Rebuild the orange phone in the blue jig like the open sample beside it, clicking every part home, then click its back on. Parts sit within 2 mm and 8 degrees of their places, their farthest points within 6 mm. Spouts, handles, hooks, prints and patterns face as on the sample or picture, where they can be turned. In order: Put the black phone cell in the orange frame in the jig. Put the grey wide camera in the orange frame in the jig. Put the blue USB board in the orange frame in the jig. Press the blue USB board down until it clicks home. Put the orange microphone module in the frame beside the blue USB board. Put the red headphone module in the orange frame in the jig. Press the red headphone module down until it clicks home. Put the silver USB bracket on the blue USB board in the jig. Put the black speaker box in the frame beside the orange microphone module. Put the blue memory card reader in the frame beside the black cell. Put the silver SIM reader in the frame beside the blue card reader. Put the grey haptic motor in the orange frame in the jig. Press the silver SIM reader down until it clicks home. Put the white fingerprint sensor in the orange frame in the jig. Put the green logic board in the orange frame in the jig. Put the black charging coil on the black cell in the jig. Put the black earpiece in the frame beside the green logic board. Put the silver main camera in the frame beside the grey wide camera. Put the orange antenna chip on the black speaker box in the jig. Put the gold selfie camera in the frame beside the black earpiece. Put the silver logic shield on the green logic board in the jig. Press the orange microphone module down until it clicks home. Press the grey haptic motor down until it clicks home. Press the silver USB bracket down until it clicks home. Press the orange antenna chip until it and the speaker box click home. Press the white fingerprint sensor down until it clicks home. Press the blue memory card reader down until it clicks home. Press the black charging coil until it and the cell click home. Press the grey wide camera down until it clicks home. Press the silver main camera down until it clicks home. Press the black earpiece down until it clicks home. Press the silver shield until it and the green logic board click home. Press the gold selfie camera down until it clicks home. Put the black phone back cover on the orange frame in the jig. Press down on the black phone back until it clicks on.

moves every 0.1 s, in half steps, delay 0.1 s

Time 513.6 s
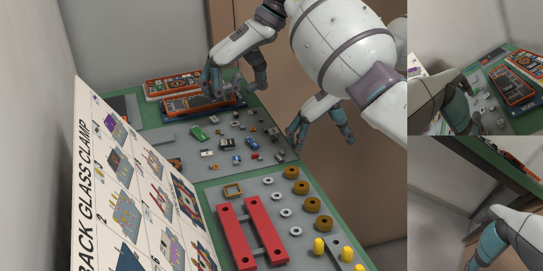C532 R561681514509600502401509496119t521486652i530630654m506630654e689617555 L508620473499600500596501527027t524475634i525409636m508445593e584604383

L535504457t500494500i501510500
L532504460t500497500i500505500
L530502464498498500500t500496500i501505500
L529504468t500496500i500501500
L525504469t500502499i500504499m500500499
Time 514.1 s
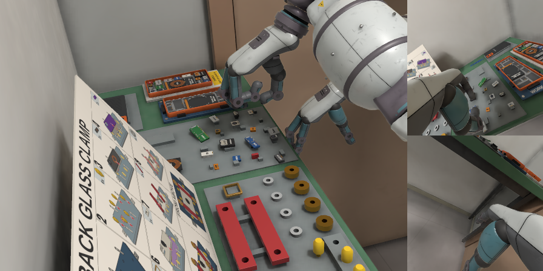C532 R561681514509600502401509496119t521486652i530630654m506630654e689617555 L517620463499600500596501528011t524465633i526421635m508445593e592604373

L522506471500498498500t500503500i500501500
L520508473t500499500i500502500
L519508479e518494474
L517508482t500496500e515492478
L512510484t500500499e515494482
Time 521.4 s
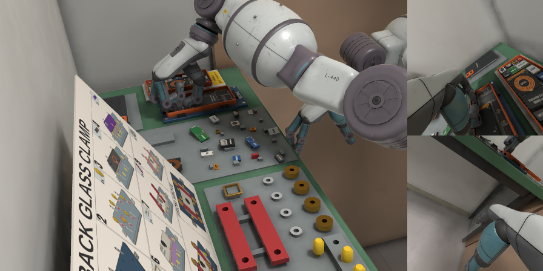C532 R561681514509600502401509496119t521486652i530630654m506630654e689617555 L476634492503599489595501531002t524459633i527427635m508446583e565597411

L500456500t500501500m500500502
L500462500t500499500m500500505
L500474500i499500500m500500507
L500482500m500500506
Lm500500504
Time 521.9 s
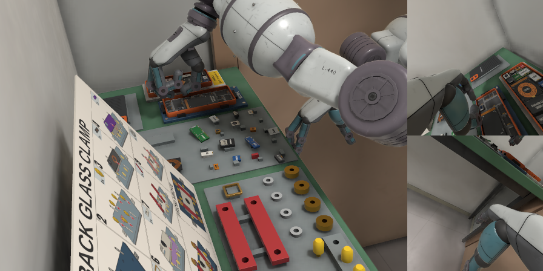C532 R561681514509600502401509496119t521486652i530630654m506630654e689617555 L476625492503599489595501531002t524459633i527425635m508446590e563595412

Lm500500503
hold
hold
L519490479500496500500t500502500i500498500e505502477
L543480454502492500500e521510453
L568482425506488503500e543524425
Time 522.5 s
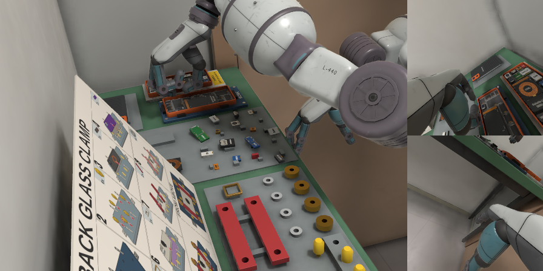C532 R561681514509600502401509496119t521486652i530630654m506630654e689617555 L478623489503599489595501532003t524459633i527425635m508446593e563595411

L584492409508486503500e561532412
L594502398506486501500
L593500400506486501500
L586502407506486501500
L579506415506486501500e574514420
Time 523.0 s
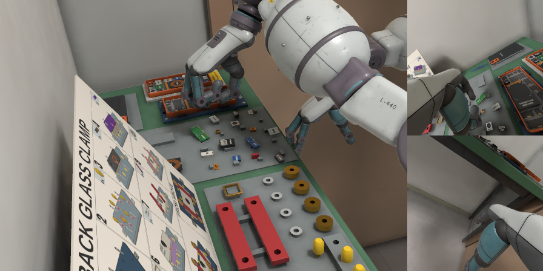C532 R561681513509600502401509496119t521486652i530630654m506630654e689617555 L499621467501600496590501543005t524460633i527424635m508446593e578602389

L567510427504488501500
L558512438502490498500
L543518454502494498500
L529516468500496498500
L517512480500496500500
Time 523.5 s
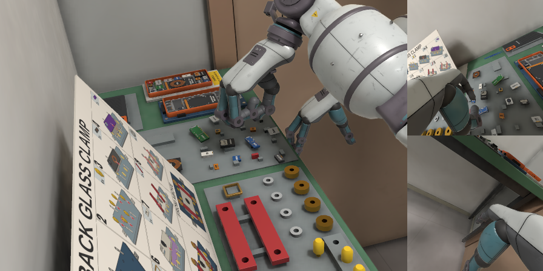C532 R561681514509600502401509496119t521486652i530630654m506630654e689617555 L513624452500600499587500550005t524460633i527424635m508446593e594605373

L509506491
hold
hold
L498520502
L495538503
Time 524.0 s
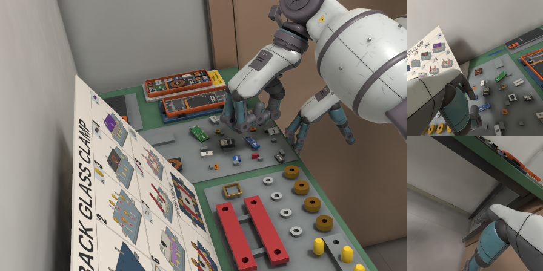C532 R561681514509600502401509496119t521486652i530630654m506630654e689617555 L515625450500600499586501551005t524460633i527424635m508446593e597605371

L495548503500502498500e508504497
L495540503
L496532501500500500500
L500522500
hold
